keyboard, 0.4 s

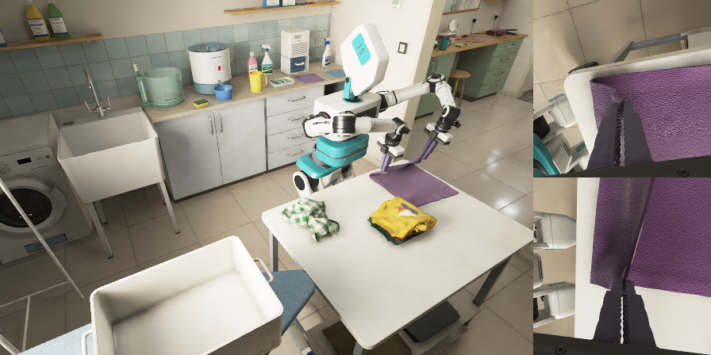R 558 856 1283, 3 98 20, 39 18 -91, 4. L 796 856 1385, -20 97 11, 40 18 -90, 6. Base. Camera 952, -1 57 82, 100 3 0

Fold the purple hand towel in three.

R> d11 f26 s21 i4 j1 x3 L> d11 f25 s21 i4 j2
